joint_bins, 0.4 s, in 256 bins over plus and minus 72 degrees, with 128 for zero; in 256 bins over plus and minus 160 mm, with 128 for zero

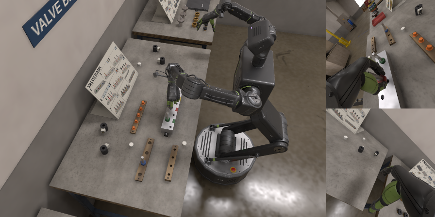R joints 107 105 -77 118 -89 83 -167, 335 -472 218, -1 0 -100, 100 0 -1, 96, tips 15 -12 123, 23 106 124, 6 106 125, -10 40 66, -21 39 60. L joints 114 16 -124 92 106 -101 167, 455 164 94, 0 0 -100, 21 -98 0, 18, tips 16 -29 124, 24 -59 125, 7 -65 125, -10 -43 56, -22 -42 51. Torso joints 350. Base. Camera 281 1034 1212, 15 -59 -80, -97 -24 -1

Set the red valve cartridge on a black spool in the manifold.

128 128 128 128 128 128 128 255 128 128 128 128 128 128 128 128 128 128 128 128 128 128 128 127 128 128 129 127 129 129 8 128 128 128 128 128 128 128 128 128 128 128 128 128 128 128 128 128 128 128
